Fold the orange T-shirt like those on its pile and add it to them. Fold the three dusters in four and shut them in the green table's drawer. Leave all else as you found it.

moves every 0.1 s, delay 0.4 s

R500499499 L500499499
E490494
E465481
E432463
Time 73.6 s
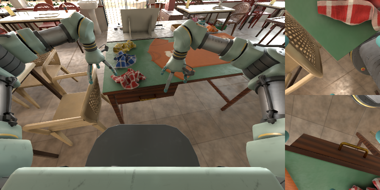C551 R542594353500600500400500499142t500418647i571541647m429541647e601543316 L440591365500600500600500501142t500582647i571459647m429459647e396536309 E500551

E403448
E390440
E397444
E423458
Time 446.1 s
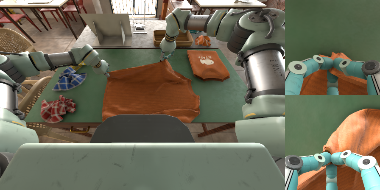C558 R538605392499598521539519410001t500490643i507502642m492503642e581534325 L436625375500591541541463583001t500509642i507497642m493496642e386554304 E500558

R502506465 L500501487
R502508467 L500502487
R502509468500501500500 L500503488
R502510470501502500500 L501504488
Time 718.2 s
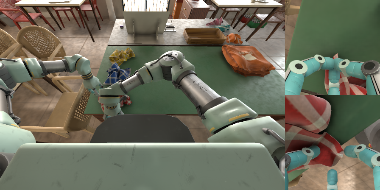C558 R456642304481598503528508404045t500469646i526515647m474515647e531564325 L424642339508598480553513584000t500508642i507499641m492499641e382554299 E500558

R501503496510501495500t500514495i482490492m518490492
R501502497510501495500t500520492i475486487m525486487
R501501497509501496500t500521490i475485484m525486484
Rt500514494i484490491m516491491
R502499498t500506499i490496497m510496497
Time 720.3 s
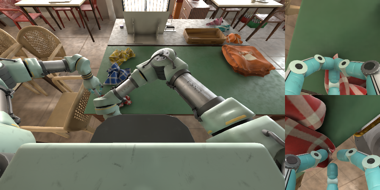C558 R457644303488598517527520406019t500482647i515509647m485509647e523560322 L424642339508598480553513584000t500508642i507499641m492499641e382554299 E500558

R501498499t500502499i497498499m502499499
Rt500510495i487492493m512493493
Rt500519489i477487483m522487483
Rt500525484i471483475m529483475
hold
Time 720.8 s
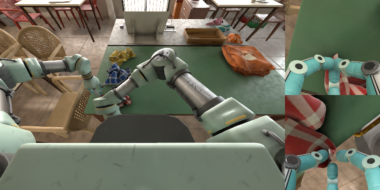C558 R457644303488598517527520406011t500485645i511507644m489506645e523560322 L424642339508598480553513584000t500508642i507499641m492499641e382554299 E500558

Rt500522486i475484477
R501498500m525485478
hold
Rt500522485
Rm526484477
Ri474483476
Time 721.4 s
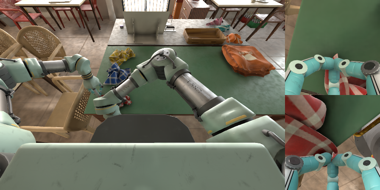C558 R457643303488598517527520406000t500491643i505505642m495504642e523560322 L424642339508598480553513584000t500508642i507499641m492499641e382554299 E500558

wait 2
R503490500499502500500 L502491499501501500500
R506481501498504500500 L503482499502502500500
R510468503496508500500 L506469499504504501500
R514459504494511499500 L508459499505505501500
R517453505493512499500e521470509 L511453499505506501500
R518451505493513499500 L512452500506507501500
R518451505493513500500 L514452500506507501500
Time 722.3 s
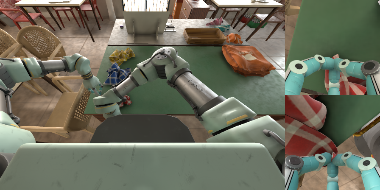C558 R458641304488598516526519405000t500491643i505505642m495504642e524559323 L424640339507598481554512584000t500508642i507500641m492499641e381553299 E500558

R519452504493513499500 L515453501506507501500
R520453503494513499500 L517453501505507501500
R521453502495514498500 L519454502504508501500
R521454501496515498500 L521454504503509501500
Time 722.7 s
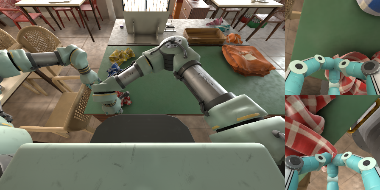C558 R462627305491599511513512402000t500491643i505505642m495504642e530550326 L427627340505599486558508581000t500508642i507500641m492499641e380546297 E500558

R522454501497516498500 L524454507503509501500
R523455501497516498500 L526454509503509501500
R524455501498516498500 L529454511503509501500
R524456501498516497500 L531456512503510501500
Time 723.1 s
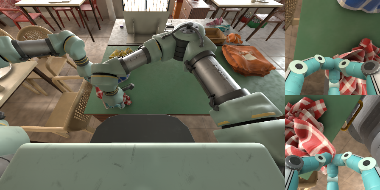C558 R469612307493600505498505400000t500491643i505505642m495504642e538541327 L432612341503600492565503576000t500508642i507500641m492499641e380538297 E500558

R523458500498516497500 L533458513503510501500
R520461499498515497500 L534460514503510501500
R517464499498515498500 L534463514503509500500
R515466499498513498500 L535466515502508500500
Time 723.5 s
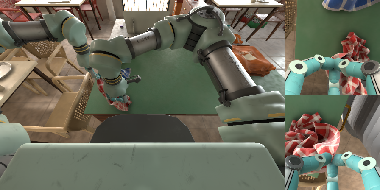C558 R476598307496600503481502402000t500491643i505505642m495503642e544532327 L439597344502600496572502569000t500508642i507500641m492499642e386530301 E500558

R513468499499512499500 L535468515502507500500
R512470499499510499500 L537469516501506500500
R511472499500509500500 L538471516501506500500
R511473499500509500500 L539472518500506500500
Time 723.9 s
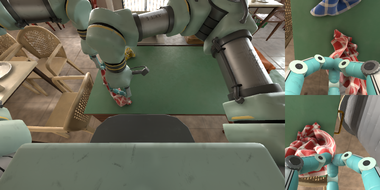C558 R482585308499600501464501407000t500491643i505505642m495503642e550524326 L450584349500600499580501561000t500508642i507500641m492499642e394521306 E500558

R510474499500508500500 L540474518500506500500
R509475499500508500500 L542475519500506500500
R508477499500508500500 L543477520501505500500
R507479498500509500500 L545478521501505500500
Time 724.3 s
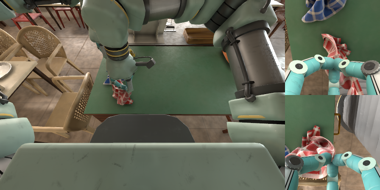C558 R486575308500600500452500412000t500491643i505505642m495503642e554518324 L461575355500600500584500554000t500508642i507500641m492499642e405515311 E500558

R505481498500508500500 L544481521501505500500
R503484498500507500500 L539484519500505500500
R502488499500506500500 L531488515500504500500
L519493508
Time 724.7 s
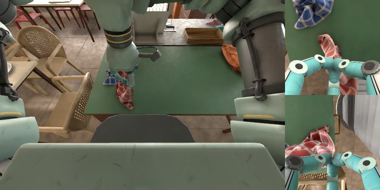C558 R488567308500600500444500417000t500491643i505505642m495503642e557513322 L474567361500600500587500549000t500508642i507500641m492498642e420510315 E500558

L510496503
R500498498
Rt500523485
hold
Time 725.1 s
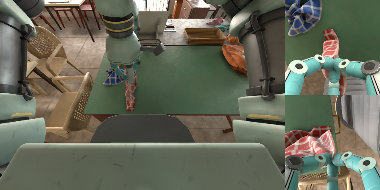C558 R490562308500600500438500422000t500491643i505505642m495503642e557509321 L486561368500600500590500544000t500508642i507500641m492498642e436508318 E500558

hold
hold
Rm526484476
hold
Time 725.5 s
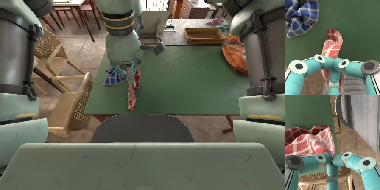C558 R490561308500600500436500423000t500491643i505505642m495503642e558509321 L489561369500600500590500543000t500508642i507500641m492498642e440508319 E500558

R500499499
hold
hold
hold
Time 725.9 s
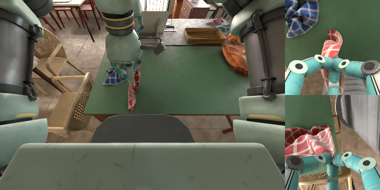C558 R490561308500600500436500423000t500491643i505505642m495504642e558509321 L489561369500600500590500543000t500508642i507500641m492498642e440508319 E500558

hold
hold
hold
R501490497 L501490502
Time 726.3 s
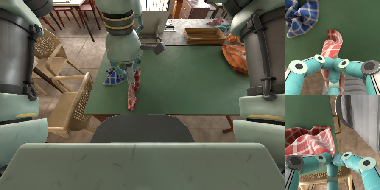C558 R490561308500600500436500423000t500491643i505505642m495504642e558509321 L489561369500600500590500543000t500508642i507500641m492498642e440508319 E500558

R502481495 L501481506
R503473494 L502473510
R503471493 L503471511
R503471493 L503471511
R503473494 L503473510
R502480495 L502480507
L501488503
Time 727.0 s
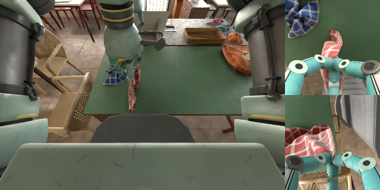C558 R490557307500600500436500423000t500491643i505505642m495504642e558506319 L489556371500600499590500543000t500508642i507500641m492498642e443506318 E500558

hold
R500498498
hold
hold
